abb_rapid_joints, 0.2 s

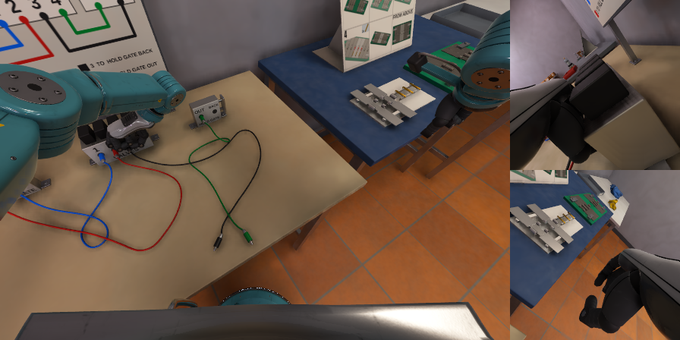R joints 94 69 -79 125 57 -110 108, 455 -382 180, 0 0 -100, 50 -87 0, 10, tips 17 29 106, 18 65 107, 6 44 74. L joints 95 13 -129 45 -91 108 -26, 541 356 30, -11 31 -94, 54 -78 -32, 0, tips 16 -36 105, 19 -56 108, 7 -45 63. Torso joints 271. Base. Head -1 56. Camera 154 -1 493, 56 -1 -83, -2 -100 0
T_ROB_R: MoveAbsJ [94.2,69.0,-79.1,124.9,56.9,-110.4,107.5], vmax, fine, tool0;
T_ROB_R: g_MoveTo 10.3;
T_ROB_R: Set_thumb [17.3,29.2,106.0];
T_ROB_R: Set_index [17.7,65.4,107.4];
T_ROB_R: Set_middle [6.3,43.6,74.0];
T_ROB_L: MoveAbsJ [94.8,13.3,-129.4,44.6,-91.3,107.6,-25.6], vmax, fine, tool0;
T_ROB_L: g_MoveTo 0.0;
T_ROB_L: Set_thumb [15.7,-36.1,105.1];
T_ROB_L: Set_index [18.6,-56.0,107.9];
T_ROB_L: Set_middle [6.7,-44.7,63.1];
Set_torso [270.8];
Set_base [0.0,0.0,0.0];
Set_head [-1.2,56.1];

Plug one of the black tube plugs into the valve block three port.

T_ROB_R: g_MoveTo 10.5;
T_ROB_R: Set_thumb [17.3,28.5,106.3];
T_ROB_R: Set_index [17.7,65.1,107.4];
T_ROB_R: Set_middle [6.3,43.8,73.5];
T_ROB_L: MoveAbsJ [94.4,12.8,-129.5,43.9,-91.2,108.0,-25.2], vmax, fine, tool0;
T_ROB_L: Set_thumb [15.7,-35.1,105.1];
T_ROB_L: Set_index [18.6,-57.0,107.9];
T_ROB_L: Set_middle [6.7,-44.8,63.1];
Set_base [0.2,0.1,0.0];
Set_head [-1.0,55.9];
